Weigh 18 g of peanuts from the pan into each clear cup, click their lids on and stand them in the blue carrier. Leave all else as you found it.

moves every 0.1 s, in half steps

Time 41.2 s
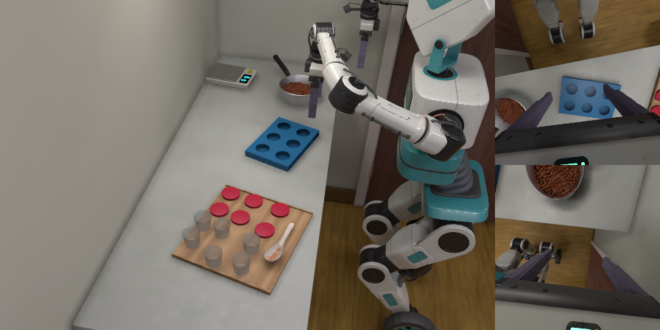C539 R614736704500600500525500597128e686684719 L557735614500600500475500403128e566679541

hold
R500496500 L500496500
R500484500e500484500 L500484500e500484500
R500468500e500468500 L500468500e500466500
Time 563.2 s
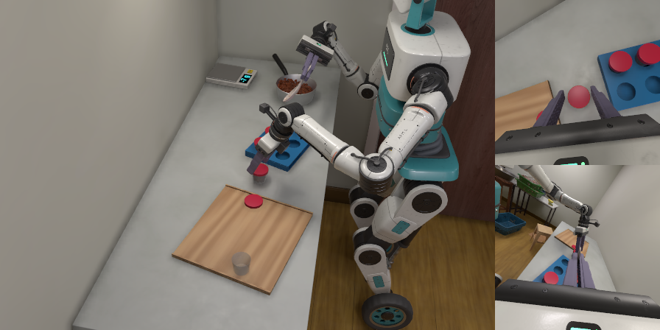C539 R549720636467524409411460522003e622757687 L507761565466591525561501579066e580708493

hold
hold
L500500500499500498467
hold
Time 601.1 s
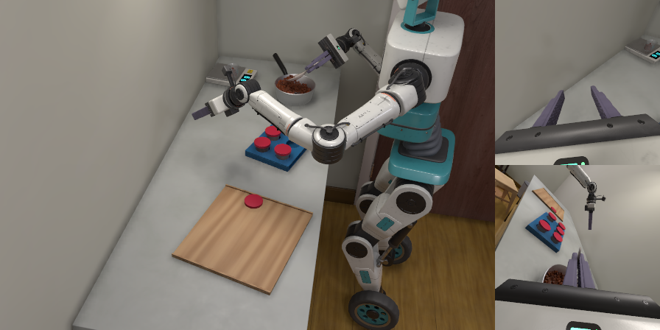C539 R559737682427518434444429543003e661760686 L462733602445563555571501570067e551698511

R528536475534500546500e550508427
R521538479536500546500e541504434
R514538483533500542500e530498445
R509534489527498536500e517498460
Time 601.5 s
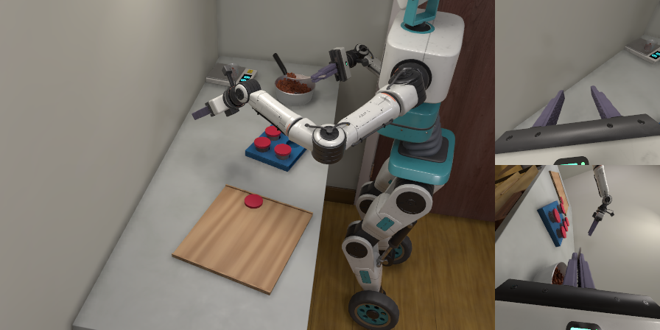C539 R564745677422509438472406522003e670760671 L462733602445563555571501570067e551698511

R505526494522500527500
R501518498516500518500
R499510498509500510500
R500504500506500505500
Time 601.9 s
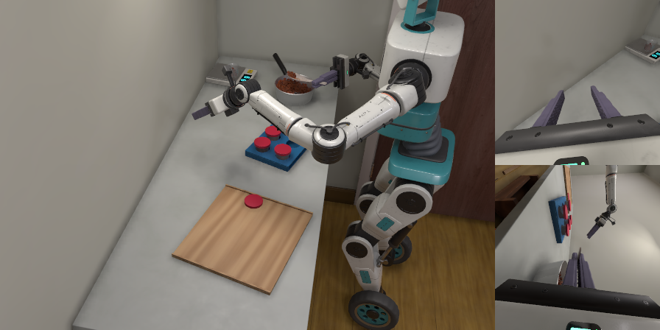C539 R564749676421504439487401510003e672760667 L462733602445563555571501570067e551698511

R500502500
hold
hold
hold
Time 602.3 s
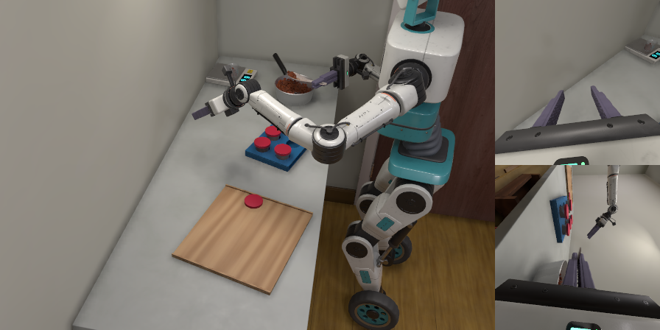C539 R564750676421504439488401509003e672760667 L462733602445563555571501570067e551698511

hold
hold
R492494502498502501500
R480488504498502499500
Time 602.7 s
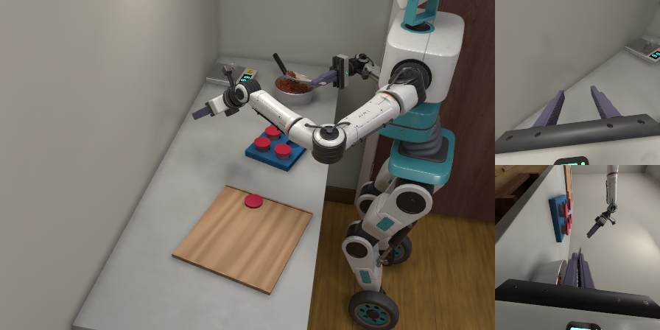C539 R563749677421504439488401510003e671760667 L462733602445563555571501570067e551698511

R465478508497506497500
R448470513494510495500
R430460516492512494500e445506510
R418454520492514494500e433504513
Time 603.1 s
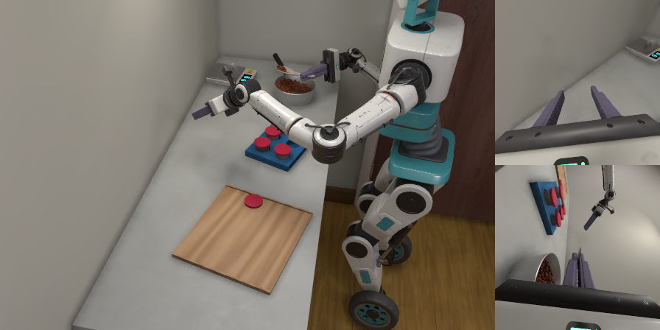C539 R550741680417504445485402515003e663761670 L462733602445563555571501570067e551698511

R411456524491516492500e429500514
R410466526491518492500e429496513
R406478527491518492500e428494509
R404488528491518492500e428490504
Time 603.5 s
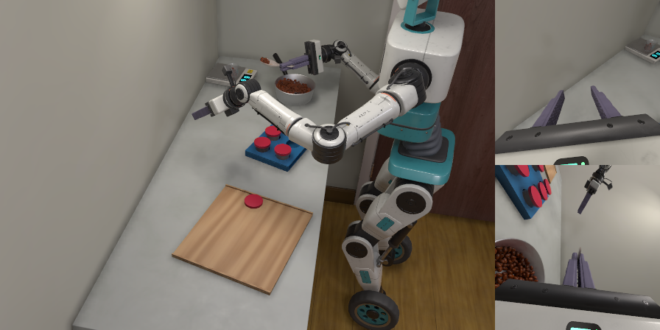C539 R530735685411506455481405524003e647761673 L462733602445563555571501570067e551698511

R404498528491518492500e435486506
R406508527490518493500e450486523
R406512529490518493500
R407512531491516492500
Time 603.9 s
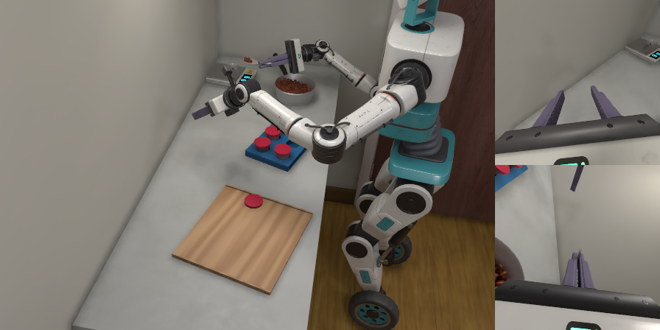C539 R509736691407508465480408534003e633757677 L462733602445563555571501570067e551698511

R411508530489516491500
R419506530484514488500
R444500529476510482500
R468490526467506478500
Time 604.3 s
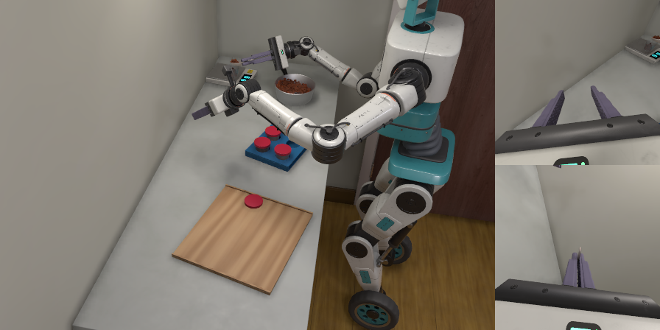C539 R495736697405513471475415546003e620751679 L462733602445563555571501570067e551698511

R481486526462502478500
R485484527462500478500
R486480529463500480500
R486476529465500481500
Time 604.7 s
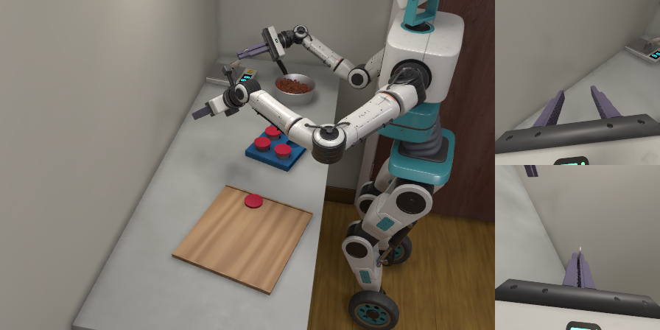C539 R490731703408520467462440570003e611744685 L462733602445563555571501570067e551698511

R485474527470500482500
R485476527472502483500
R485478527472502483500
R486480529472500483500
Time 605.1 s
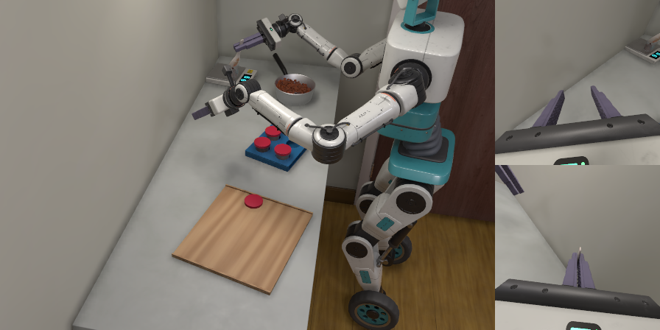C539 R487727709410524463456460580003e605736691 L462733602445563555571501570067e551698511

R486482529473500485500
R484484530473500485500
R484486530473500485500
R484486530473502485500
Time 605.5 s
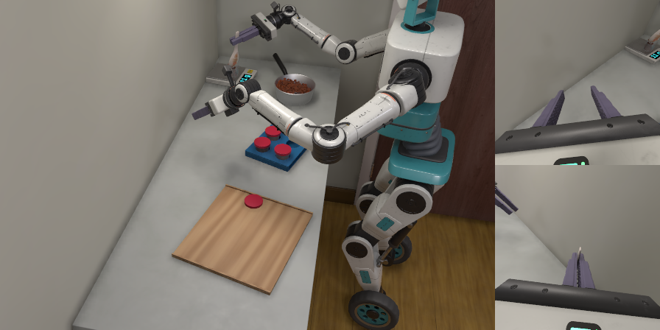C539 R483723716414525456452486587003e599725699 L462733602445563555571501570067e551698511

R485490527478502488500
R488494522483500490500
R492498515488500493500
R496498507493500496500
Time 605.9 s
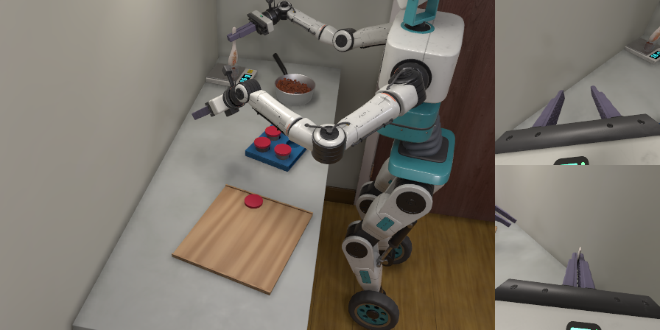C539 R481722720415525453452500587003e596715705 L462733602445563555571501570067e551698511

R499498504
hold
hold
hold
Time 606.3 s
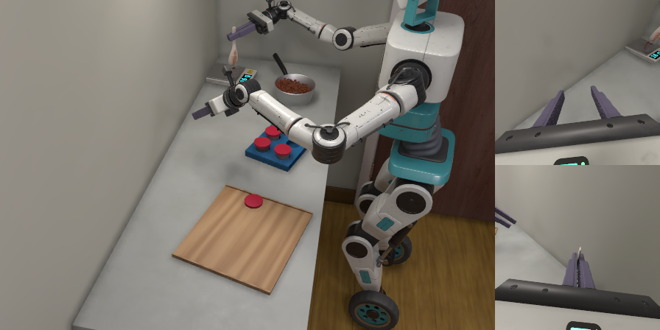C539 R481721721415525453452501588003e596714705 L462733602445563555571501570067e551698511

hold
R503492495504500501500
R507482488509500504500
R520470475515498508500e504538470
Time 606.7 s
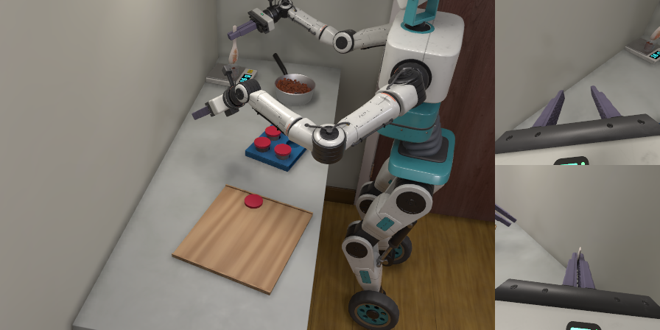C539 R482719719415526454452496587003e596717704 L462733602445563555571501570067e551698511

R537464462518496511500
R569476451516490512500
R597494440514484511500
R610504441509482510500e549574469
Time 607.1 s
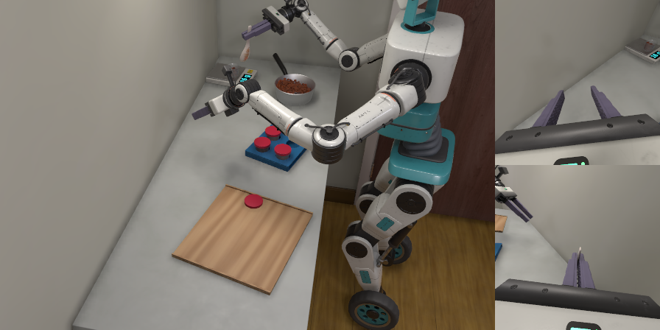C539 R499715708416525452447481583003e603732696 L462733602445563555572501570067e551698511

R613506438509480508500e549562469
R614508440508478506500e551556475
R614508442508478506500e552550477
R613508444509480508500e560548485
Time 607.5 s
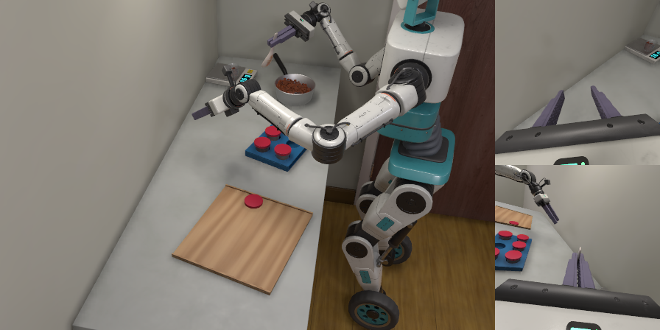C539 R524716695422524443438473574003e614745689 L462733602445563555572501570067e551698511

R613508444509480508500e580546502
R615510444509480508500e597544519
R613510444507480508500e608536527
R610512447506480507500e599528517
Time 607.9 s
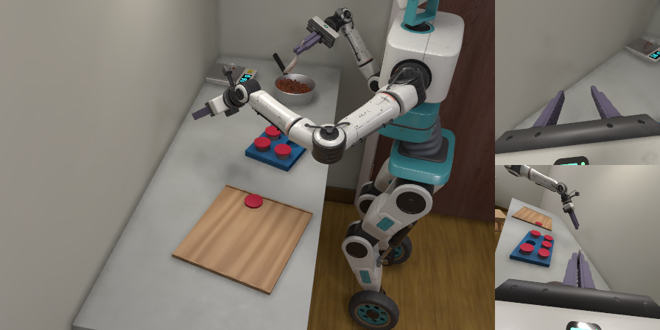C539 R548719683428524435431464563003e634755691 L462733602445563555572501570067e551698511

R597516455506480505500e592516515
R544534487497486497500e557504517
R491552519490492488500
R476566524493496490500
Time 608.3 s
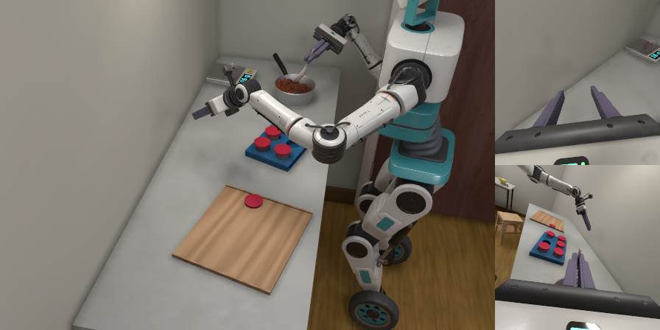C539 R555727682435524428424469557003e647756694 L462733602445563555571501570067e551698511

R483568513496500495500
R493562506
R497554503
R495542504506500505500e508506483
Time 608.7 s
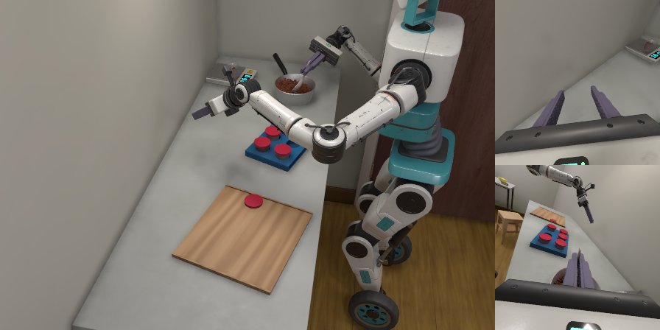C539 R554740683435524428424470558003e650758691 L462733602445563555571501570067e551698511

R492530507512500511500
R492522507515500516500
R493518506516500520500
R504506499517500522500
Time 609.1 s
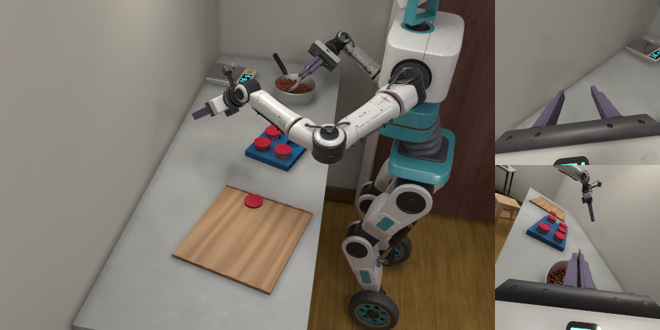C539 R552744684432524430429455554003e652759689 L462733602445563555571501570067e551698511

R512490490514502521500
R514468490510500514500
R510452491507500508500
R510456491507500510500e496500499
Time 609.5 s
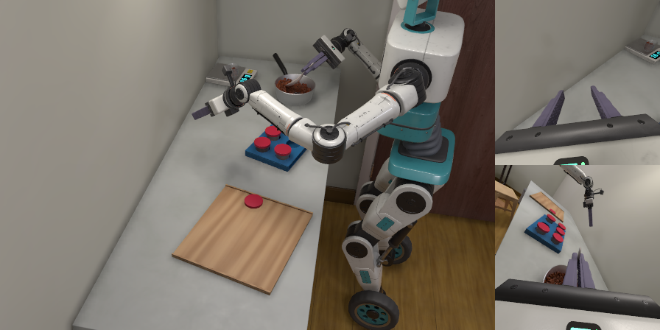C539 R555737682429522433435442550003e654759687 L462733602445563555571501570067e551698511

R515472487511498516500e506504486
R522496483518498526500e528508467
R526516482524500533500e544508450
R522524483524500533500e541506448
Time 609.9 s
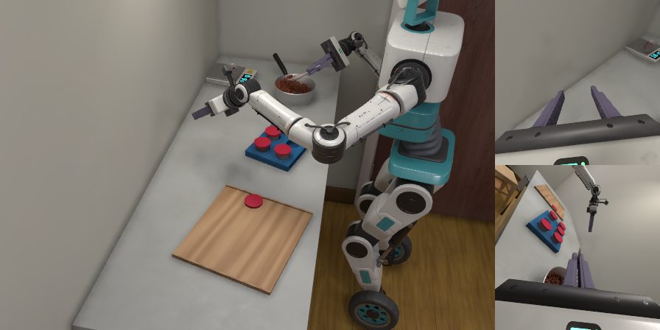C539 R560737679425517436449423539003e660761680 L462733602445563555571501570067e551698511

R517522487520500527500
R510516493513500517500
R505510496509498510500
R501504498
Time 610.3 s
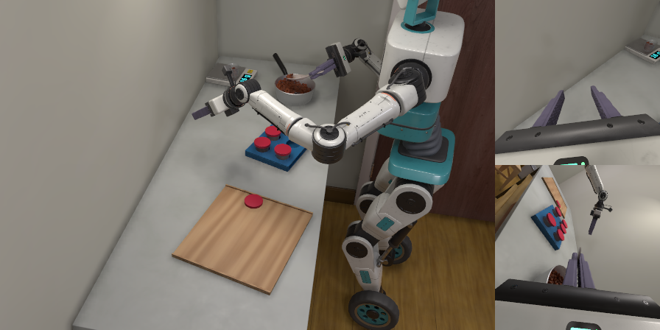C539 R562740677424514437459415532003e664761674 L462733602445563555571501570067e551698511

R501502498501500502500
hold
hold
hold
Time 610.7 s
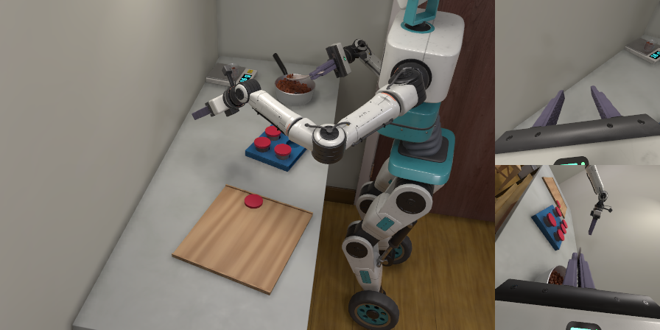C539 R562741677424513437459414531003e665761673 L462733602445563555571501570067e551698511

hold
hold
R499498502499500496500
R499494502500498492500
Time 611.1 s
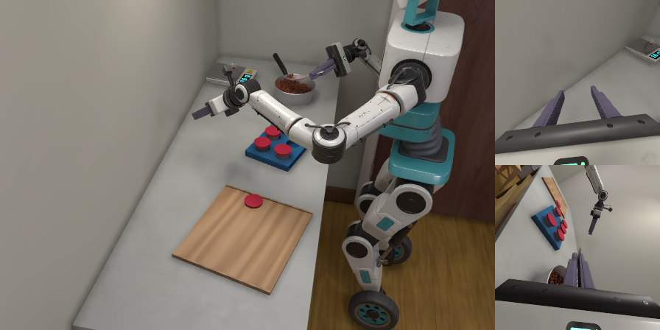C539 R562740677424514437457415532003e665761674 L462733602445563555571501570067e551698511

R501490502497494484500
R501486504496492478500
R497482505494490471500
R495478506491488463500
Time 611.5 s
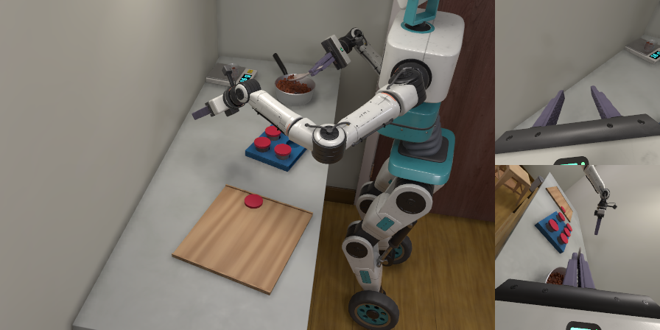C539 R561737678433526431440426531003e660760685 L462733602445563555571501570067e551698511

R492476507491484457500e433474586
R488476508491484455500e432462597
R485480506491486457500e451448604
R483484507492488459500e463440596
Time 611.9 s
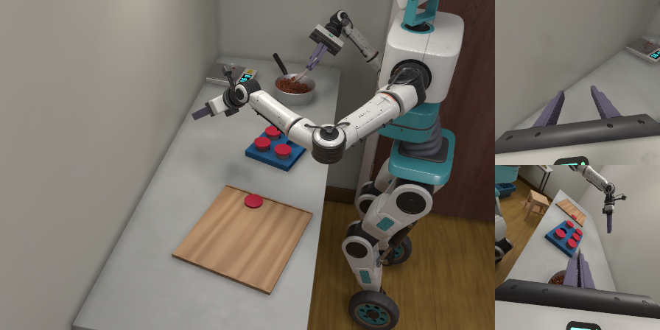C539 R559732679453541422416453526003e647751706 L462733602445563555571501570067e551698511

R485486506492490467500e469444574
R487492506495492474500e475456551
R490496503497496482500e481472528
R494498502497498490500
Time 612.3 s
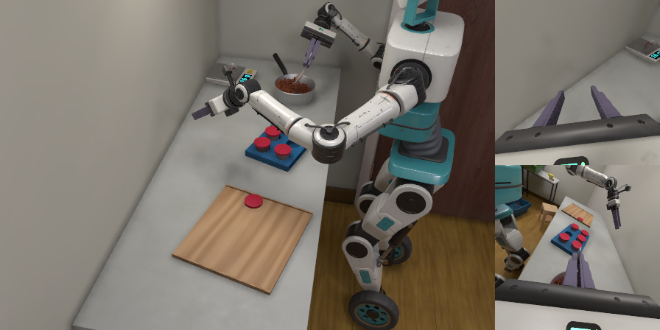C539 R556730680465545418407470523003e641741718 L462733602445563555571501570067e551698511

R500498500500500500500
R504502499502502508500
R508504498502506514500
R510504497502508520500
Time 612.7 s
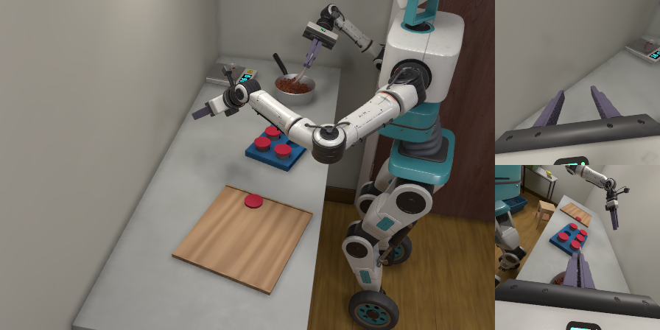C539 R557731680461544419410465525003e643743717 L462733602445563555571501570067e551698511

R512508497505510530500
R513512494506512536500
R514516492507514540500
R512520492509514543500e572544425
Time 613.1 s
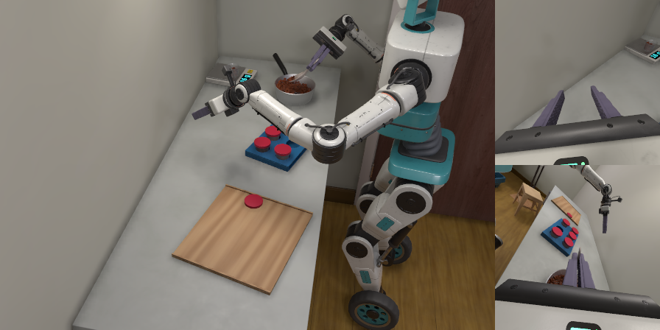C539 R560733679443535426424442531003e658750709 L462733602445563555572501570067e551698511

R509520495508514541500e563540415
R505520496507514538500e553530418
R503518495505510532500
R501514496505508524500
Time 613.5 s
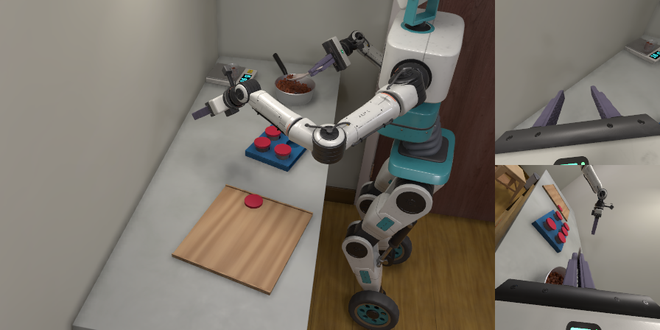C539 R561738678428520433448422534003e669757692 L462733602445563555571501570067e551698511

R499510498503506516500
R499506498503504510500
hold
hold
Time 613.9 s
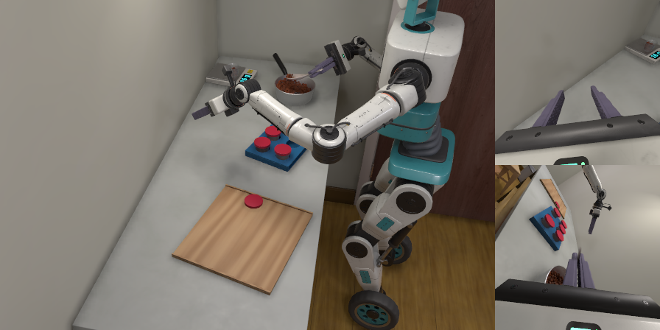C539 R561739678424515436455417534003e672758686 L462733602445563555571501570067e551698511

hold
hold
hold
hold
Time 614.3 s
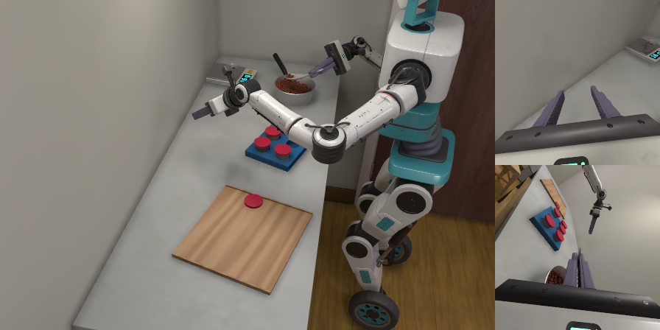C539 R561739678424515436455417534003e672758686 L462733602445563555571501570067e551698511

hold
hold
R500498500499498498500
R501496502498498492500
R501490504496496485500
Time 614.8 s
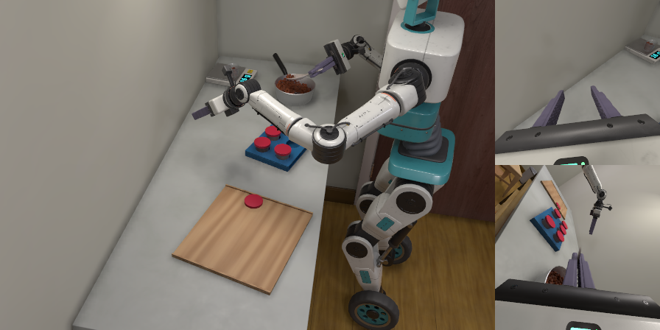C539 R561739678425517435453419534003e671758688 L462733602445563555571501570067e551698511

R499484504494492479500
R495480506493488469500
R493478506491486463500
R490478507490484457500
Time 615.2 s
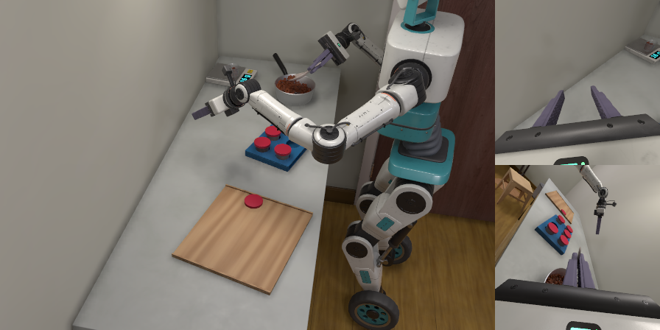C539 R560735679434527430436431533003e663754703 L462733602445563555571501570067e551698511

R486478508489484455500e420458575
R484480511489486455500e418456561
R482484509490486459500e424456547
R483490507492488467500e437462533
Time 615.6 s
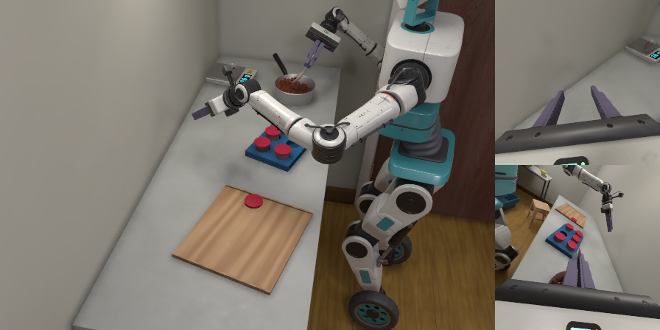C539 R557730681457540419412462528003e646744717 L462733602445563555571501570067e551698511

R487494504495492474500
R490496503497496484500
R494496502497498490500
R500500500499500498500
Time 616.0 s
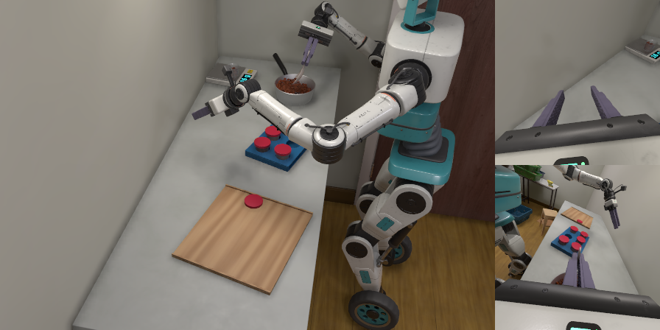C539 R555729682467543416406476525003e638739720 L462733602445563555571501570067e551698511

R504502499502502508500
R508504498504506515500
R513506496505508524500
R517510493507510531500
